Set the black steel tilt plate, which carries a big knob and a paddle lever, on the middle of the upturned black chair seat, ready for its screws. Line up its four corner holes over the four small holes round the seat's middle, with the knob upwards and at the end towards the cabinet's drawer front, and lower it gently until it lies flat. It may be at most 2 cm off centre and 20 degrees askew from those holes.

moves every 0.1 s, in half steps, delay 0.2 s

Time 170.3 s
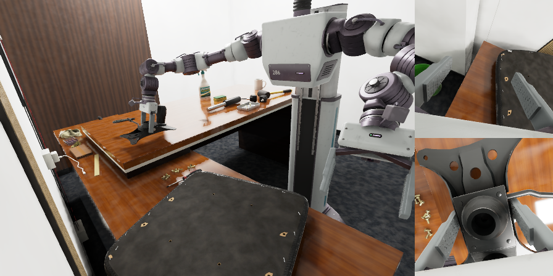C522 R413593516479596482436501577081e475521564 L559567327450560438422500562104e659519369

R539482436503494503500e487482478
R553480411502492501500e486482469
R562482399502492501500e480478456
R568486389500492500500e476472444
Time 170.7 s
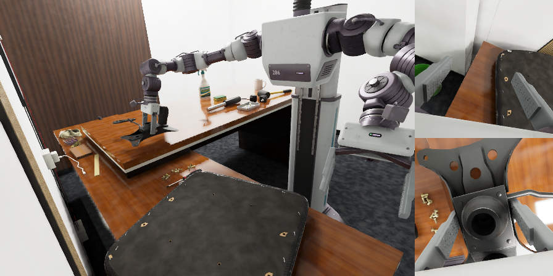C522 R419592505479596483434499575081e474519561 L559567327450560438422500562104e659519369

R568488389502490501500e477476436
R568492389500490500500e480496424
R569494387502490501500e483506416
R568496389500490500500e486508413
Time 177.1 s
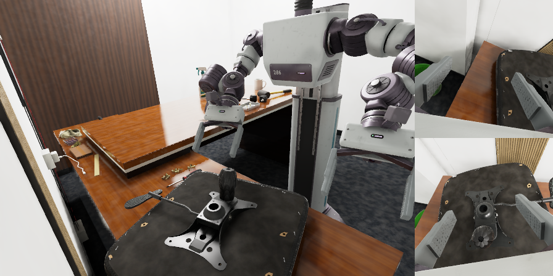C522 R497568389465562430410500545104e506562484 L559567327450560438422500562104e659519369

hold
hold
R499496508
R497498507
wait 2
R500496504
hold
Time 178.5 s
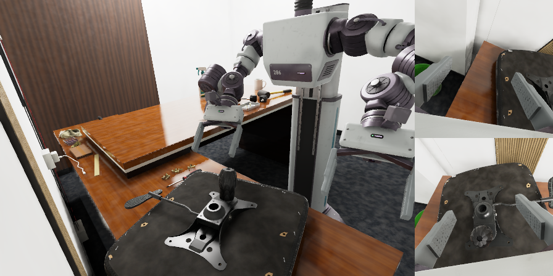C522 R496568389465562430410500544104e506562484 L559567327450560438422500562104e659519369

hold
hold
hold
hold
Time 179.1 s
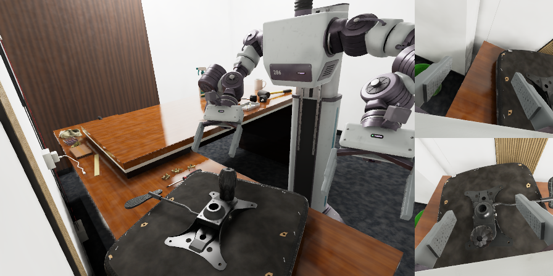C522 R496568389465562430410500545104e506562484 L559567327450560438422500562104e659519369

done
